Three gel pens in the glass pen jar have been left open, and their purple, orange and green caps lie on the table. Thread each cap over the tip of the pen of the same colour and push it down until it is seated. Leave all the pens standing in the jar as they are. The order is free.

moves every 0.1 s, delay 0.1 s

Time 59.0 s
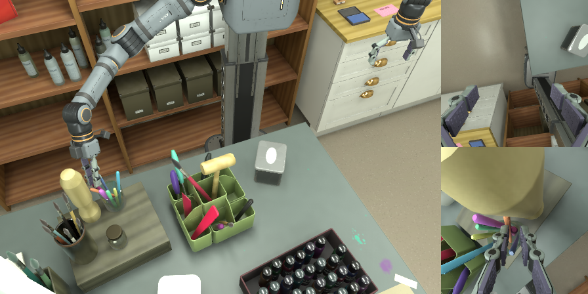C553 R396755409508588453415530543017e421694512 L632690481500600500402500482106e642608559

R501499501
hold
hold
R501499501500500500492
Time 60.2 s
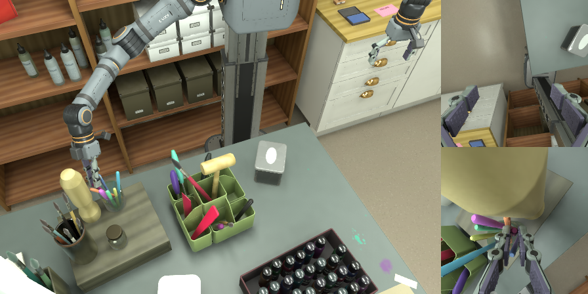C553 R396755409508588454415530543011e421694511 L632690481500600500402500482106e642608559

R501495505498504504500
R502495507497506506500
R503495508496508507500
R504496508496509507500
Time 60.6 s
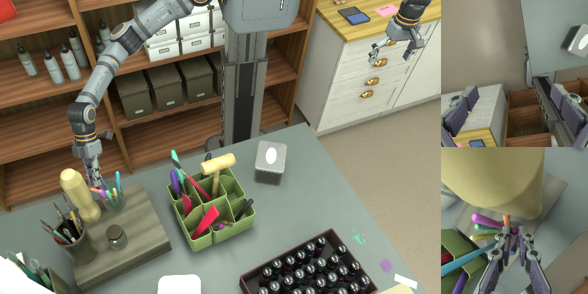C553 R396754410501587451416527547011e418692516 L632690481500600500402500482106e642608559

R505497508495509507500
R505498508496508506500
R505499507496506505500
hold
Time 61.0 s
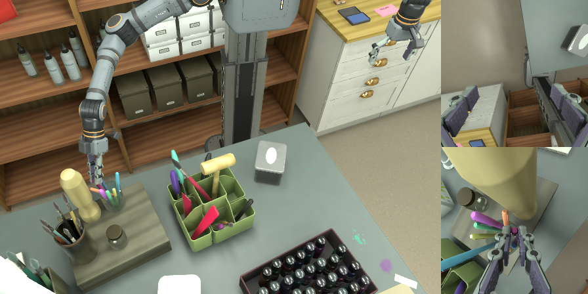C553 R398754412490585448419523554011e414687521 L632690482500600500402500482106e642608558

hold
hold
hold
hold
R500499502500501500510
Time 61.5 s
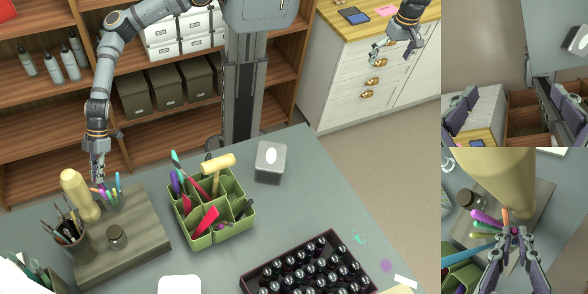C553 R398754413488584447419523554011e413686522 L632690481500600500402500482106e642608558

R500499502500501500505
hold
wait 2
R501498501
R501497501
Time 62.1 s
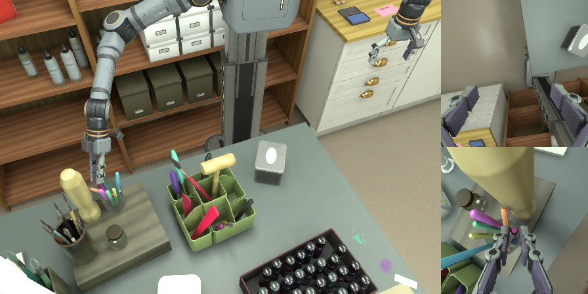C553 R398754413488584447420523555016e414687522 L632690481500600500402500482106e642608558

R500492502
R498486502
R498482500501502501500
R498483498503505501500
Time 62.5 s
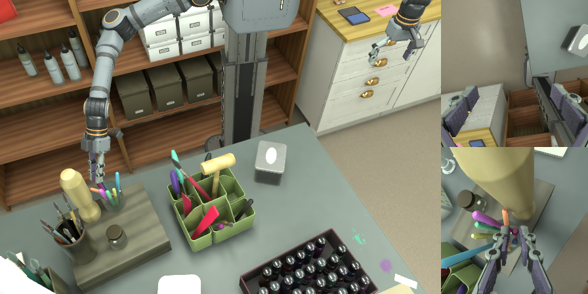C553 R397751413487584447420523555016e412683522 L632690481500600500402500482106e642608558

R500487494506508501500
R503493491507510501500
R504497489508511501500
R506499488508511502500
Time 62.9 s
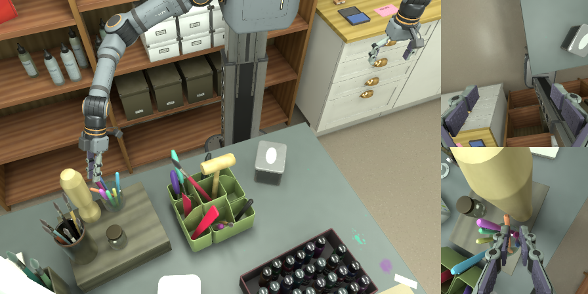C553 R397748410482587454425518564016e417691517 L632690482500600500402500482106e642608558

R506500489508511502500
R507500490508511502500
R506500492507510502500
R505499494506508501500
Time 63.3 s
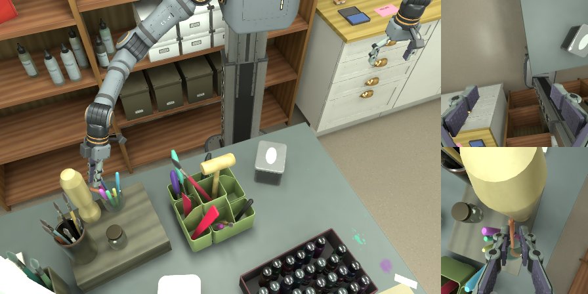C553 R399749407476590464433511573016e426699508 L632690481500600500402500482106e642608559

R503500496
hold
hold
hold
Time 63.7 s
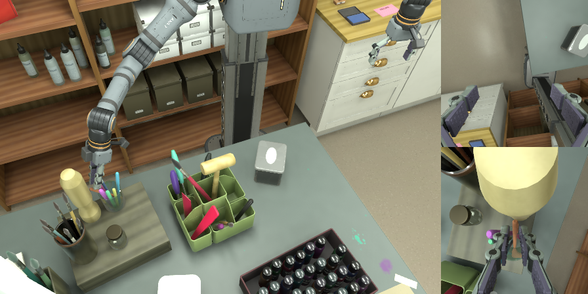C553 R400749405474591468436508576016e429700503 L632690481500600500402500482106e642608559

hold
hold
R498504499501499500500
R495508497502499499500
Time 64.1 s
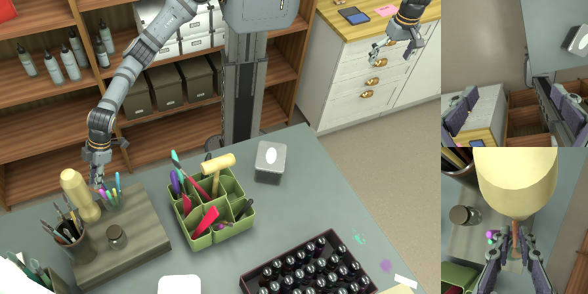C553 R400749405474591469436508576016e430700503 L632690482500600500402500482106e642608559

R495513496
R495516497
hold
R499513500
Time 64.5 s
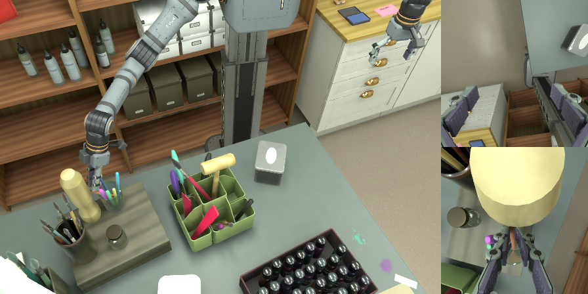C553 R398751404475592469435507576014e432701500 L633690482500600500402500482106e642608558

hold
hold
R500509502501500499497
hold
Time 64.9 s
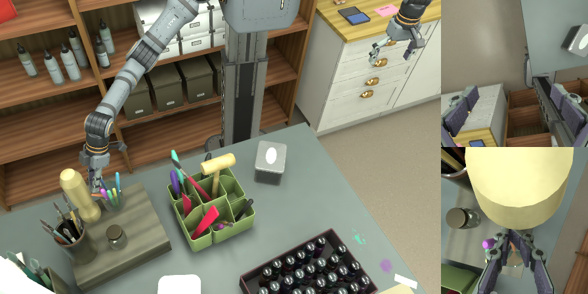C553 R398751404475592469435507576014e432701500 L633690482500600500402500482106e642608558

hold
hold
hold
hold
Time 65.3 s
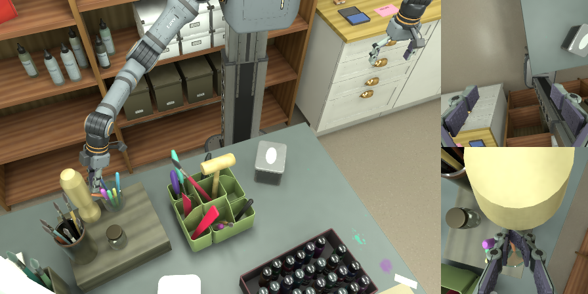C553 R398751404475592469435507576013e432701500 L633690482500600500402500482106e642608558

hold
R500507502501499499491
R500507502501499499491
R500506502501500499491
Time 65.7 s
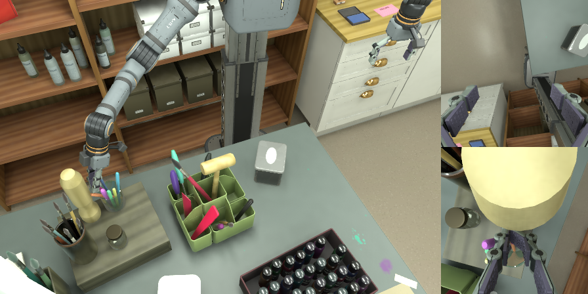C553 R398752404475592469435507575012e432701500 L633690482500600500402500482106e642608558

R500506502501500499492
R500506501501500499493
R500506501500500499493
R500506502500500499493
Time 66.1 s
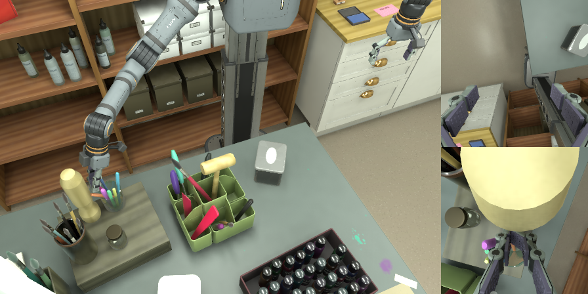C553 R398752403475592470435507575010e432701499 L633690482500600500402500482106e642608558

hold
hold
R499506502501500500500
hold
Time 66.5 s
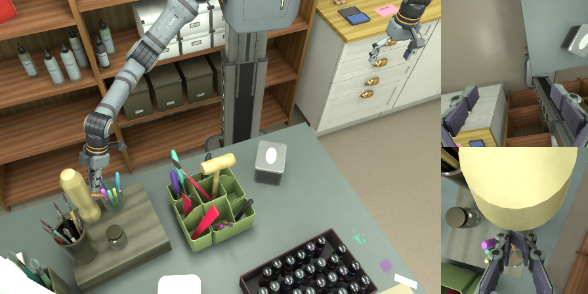C553 R398752404476592469435508575010e432701500 L633690482500600500402500482106e642608558

hold
hold
R501499502500500499510
R502492503
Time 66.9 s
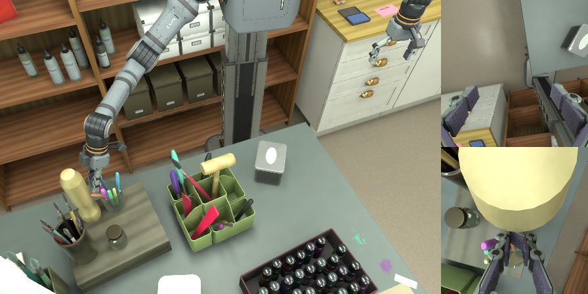C553 R398752404475592470435507575010e432701500 L633690482500600500402500482106e642608558

R502486504
R502482504
R502484504500500500500
R502489504500500500491
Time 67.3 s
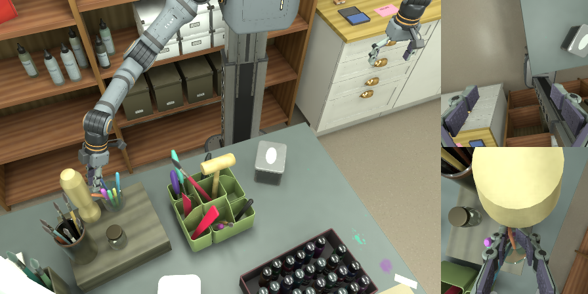C553 R398748404476592470435508576022e430700501 L632690481500600500402500482106e642608559

R501495503
hold
hold
hold
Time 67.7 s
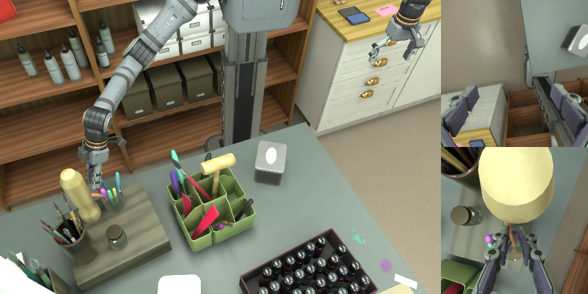C553 R399747405476592470435508576015e430699501 L632690482500600500402500482106e642608559

hold
hold
R501499500501502501504
R501499499501506501500
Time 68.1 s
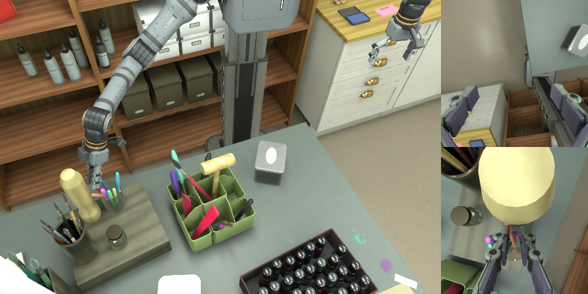C553 R398747405476592470435507576016e430699501 L632690482500600500402500482106e642608559

R503500496502510501500
R503501494503514501500
R505502492504517501500
R505502492504519502500
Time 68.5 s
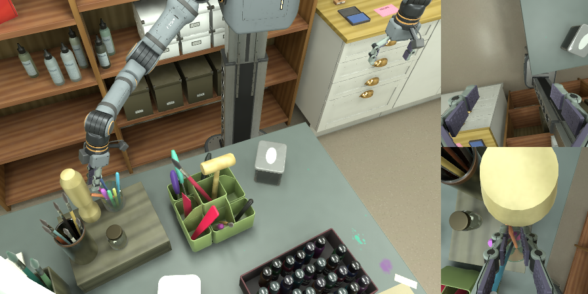C553 R399748403472593476445505583020e435700495 L632690481500600500402500482106e642608559

R505502492504520502500
R505502492504520503500
R505502493504519502500
R505502493504517502500
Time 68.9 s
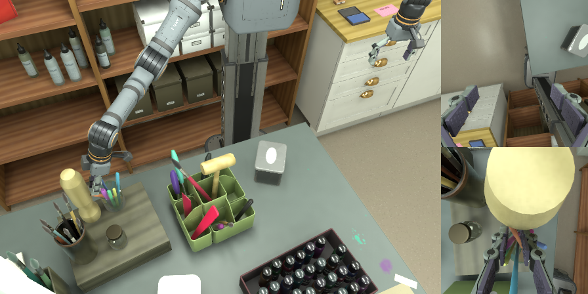C553 R400749400466593487464500593020e444697485 L632690481500600500402500482106e642608559

R503505496503513502500
R500510499502508501500
R498512502501504501500
R496512504
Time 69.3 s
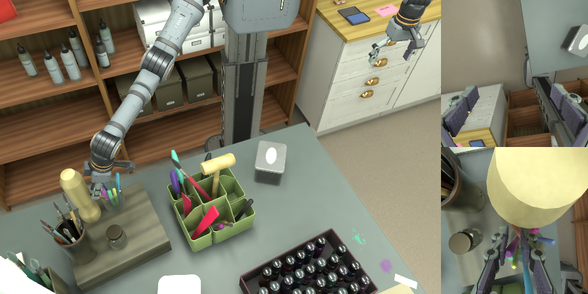C553 R401752398464593494475496597020e449690478 L632690481500600500402500482106e642608559

R497508504
hold
hold
R501499502
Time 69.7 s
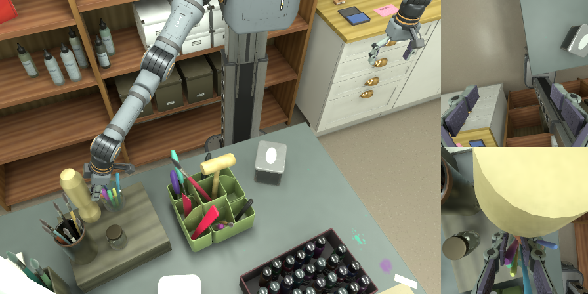C553 R400754399463593494475496597020e449690478 L632690481500600500402500482106e642608559

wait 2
R500498503501499501496
R500498504502497501500
R500497505504495502500
R500497505505494502500
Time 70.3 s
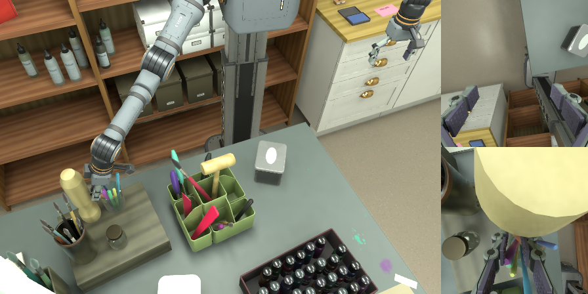C553 R400754399463593495474495596016e450690478 L632690481500600500402500482106e642608559

R499496506506493503500
R499496506506493503500
R499496506505493503500
R499497506504494502500
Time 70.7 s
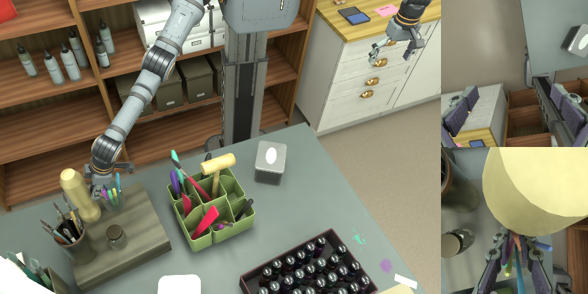C553 R399753400461592497467488594016e450689477 L632690481500600500402500482106e642608559

hold
hold
hold
hold
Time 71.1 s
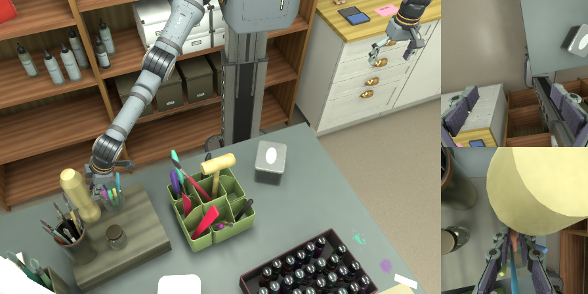C553 R399753401460591498463485592016e450690478 L632690481500600500402500482106e642608559

R501498502500500500492
hold
hold
hold
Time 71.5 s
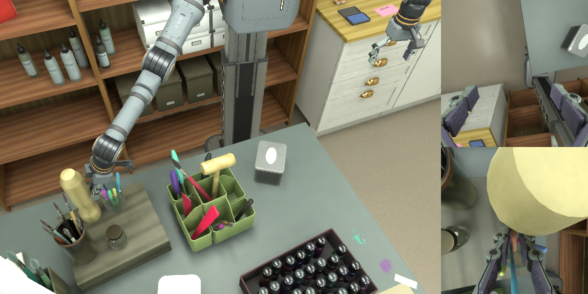C553 R399753401460591498463485592011e450690478 L632690481500600500402500482106e642608559

hold
R501499502500500500496
hold
hold
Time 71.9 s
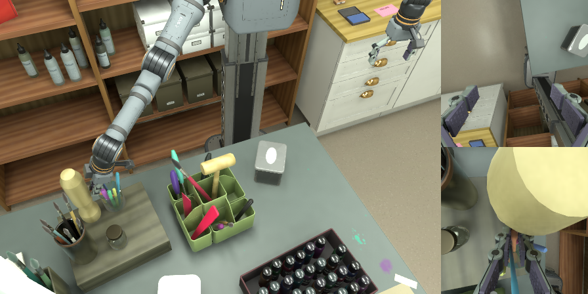C553 R399753401460591499463485592011e450690478 L632690481500600500402500482106e642608559

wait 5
R501499503
hold
hold
hold
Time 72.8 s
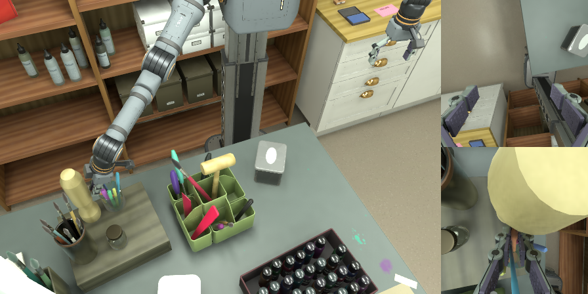C553 R399753401459591498463485592010e450690478 L632690481500600500402500482106e642608559

hold
R499496504498500501500
R500493506496500502500
R500491509493500504500
R502490511491499505500
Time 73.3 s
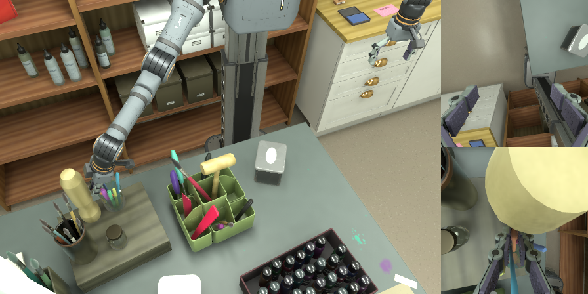C553 R399752401458591497463487592010e448696482 L632690481500600500402500482106e642608559

R503491513490498506500
R505493514490497506500
R506494514490497507500
R508496514490497507500
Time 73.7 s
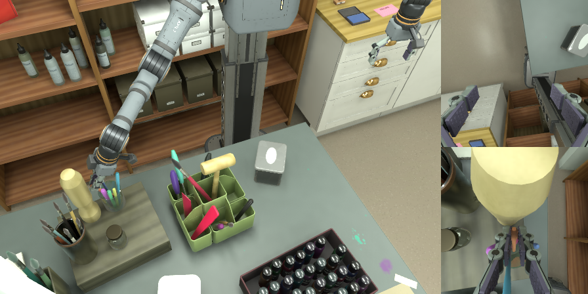C553 R399750405453587486462494592010e441705494 L632690482500600500402500482106e642608559

R509496514490497507500
R511496515490497508500
R512496515491496508500
R513496515491496508500
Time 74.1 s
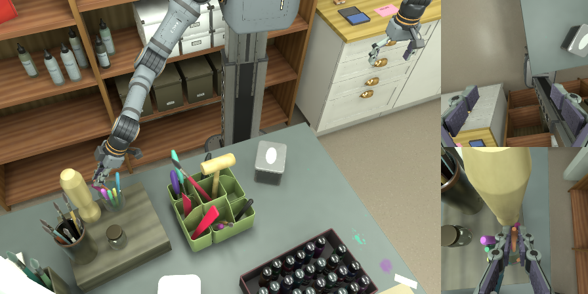C553 R402749409446581476459501591010e436709505 L632690481500600500402500482106e642608559

R512496514492496509500
R512498514492497509500
R512499512493498510500
R511500511494498511500
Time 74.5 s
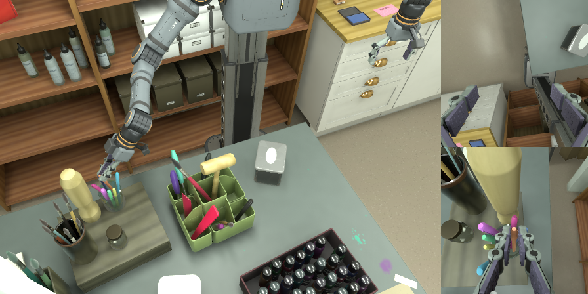C553 R406748413440573467456505590010e433711514 L632690482500600500402500482106e642608559

R511500510494498511500
R511501510494498511500
R510500509495499509500
R508499507496499508500
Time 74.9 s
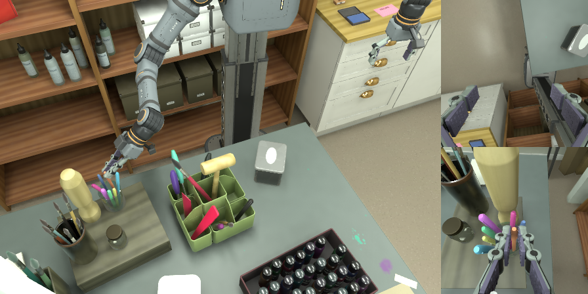C553 R409748416433563461453505588010e435715519 L632690481500600500402500482106e642608558

R505499505
hold
hold
hold
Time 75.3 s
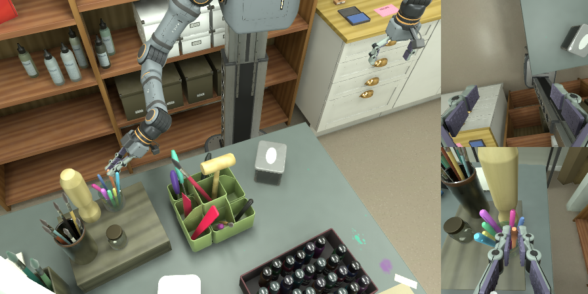C553 R411748417430558459452505588010e437717521 L632690482500600500402500482106e642608558

hold
hold
hold
R499499500
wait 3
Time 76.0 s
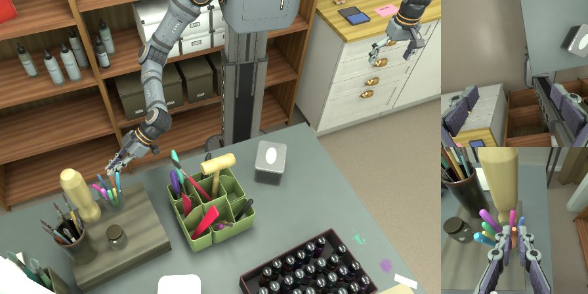C553 R411748417430558459452505588010e437717520 L632690482500600500402500482106e642608559

hold
R499500503499500499500
R498501505498500498500
R497502506497500498500
R497502506497500498500
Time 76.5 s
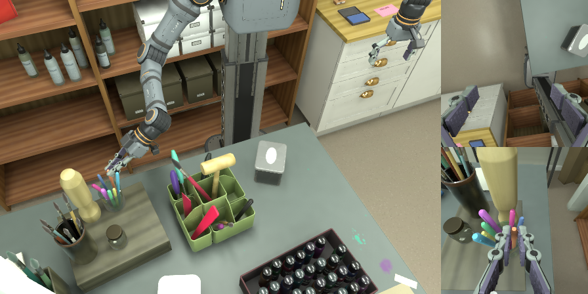C553 R410749417431559458452507588010e435716522 L632690481500600500402500482106e642608559

hold
R499500503
hold
hold
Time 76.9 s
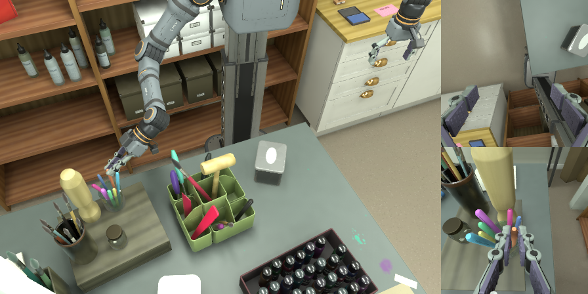C553 R410749418431558457453509588010e434715523 L632690482500600500402500482106e642608558

R500499501500500499510
hold
hold
hold
hold
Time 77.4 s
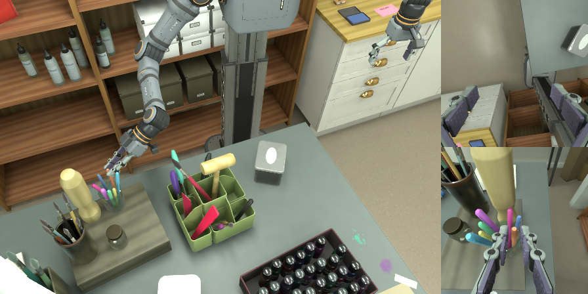C553 R410750418432559457453509588021e433715523 L632690482500600500402500482106e642608558

hold
hold
hold
R501491502
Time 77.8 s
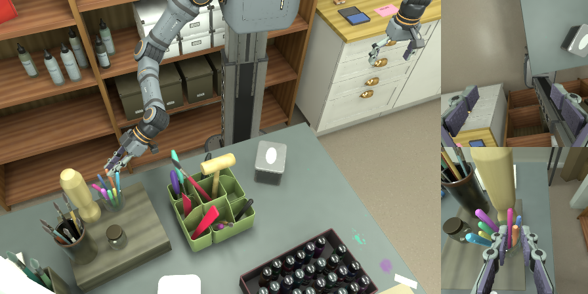C553 R410750418432559457453509588021e433714523 L632690482500600500402500482106e642608558

R501484503500499500500
R500476502501497499500
R498474500503495497500
R493479495506491493500
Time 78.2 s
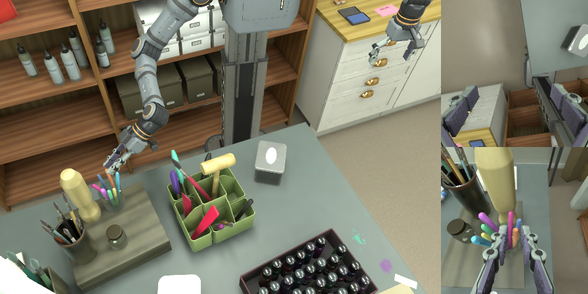C553 R410744418433560456451509587021e429710523 L632690481500600500402500482106e642608558

R489487490509487490500
R485495487511484487500
R484499486511483486500
R485501486511482485500
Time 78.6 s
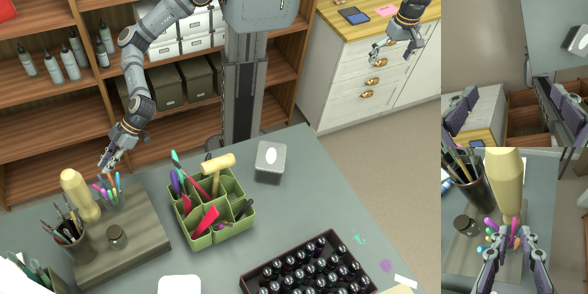C553 R406742415447572454439506579021e420698521 L632690482500600500402500482106e642608558

R487502487510482485500
R487503489509482485500
R487504491507481485500
R487504494506481484500
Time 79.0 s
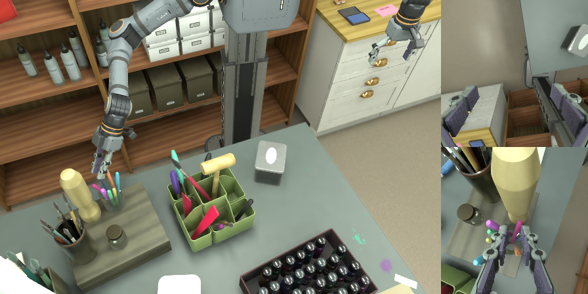C553 R402743411469583454426509567021e417691518 L632690481500600500402500482106e642608559

R486504498505481484500
R485504502505481484500
R484504506504481484500
R486508507502481485500
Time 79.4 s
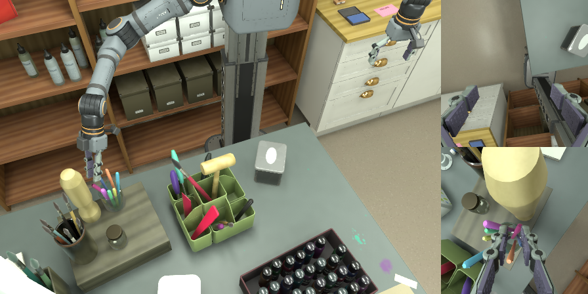C553 R397745410493589456417519552021e416688515 L632690481500600500402500482106e642608559

R490512506501483487500
R496516502500488491500
R501517499
R503514498500497498500
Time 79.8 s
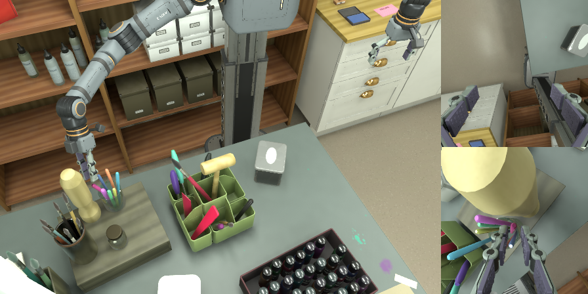C553 R394750411510590457413529539021e419691511 L632690482500600500402500482106e642608559

hold
hold
hold
hold
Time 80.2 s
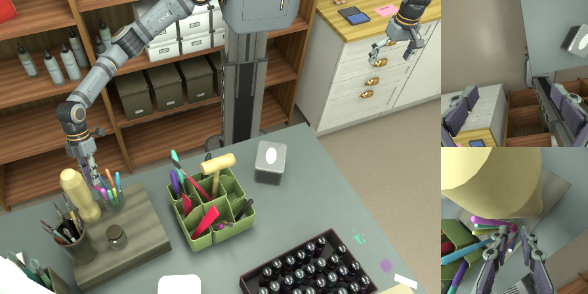C553 R395752410511590457413529539021e421693509 L632690481500600500402500482106e642608559

hold
hold
R502502500
R503506498
R503509497
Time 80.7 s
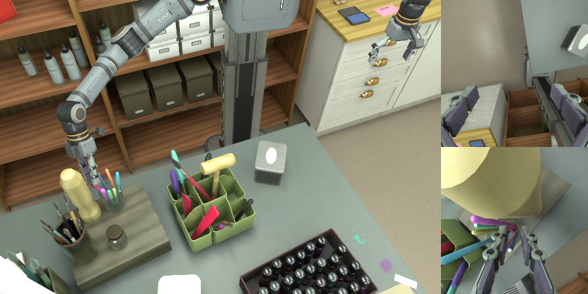C553 R395752410511590457413529539021e421693509 L632690481500600500402500482106e642608559

R503510497
R503507498
R502504499
hold
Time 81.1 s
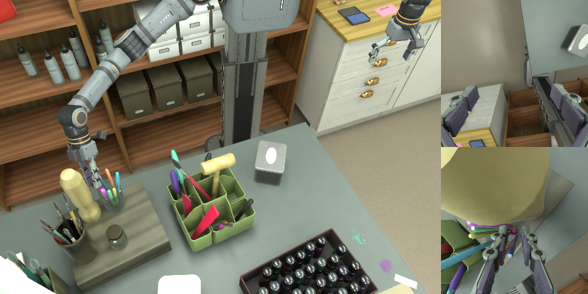C553 R395755409511590457413529539021e423695507 L632690481500600500402500482106e642608559

hold
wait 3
R501498502
hold
hold
